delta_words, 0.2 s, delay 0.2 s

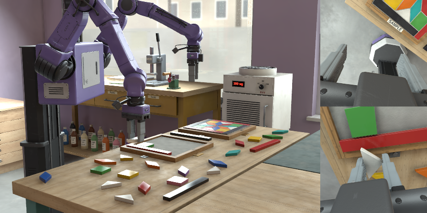R -91 383 1535, 0 100 -1, 82 0 -57, 31. L 157 221 2058, 0 100 0, -22 0 -98, 94. Base. Camera 445, 0 17 99, 100 1 0

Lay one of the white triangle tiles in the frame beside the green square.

R right 55 down 9 away 98 cw 2 close 5 L right 0 B500500500
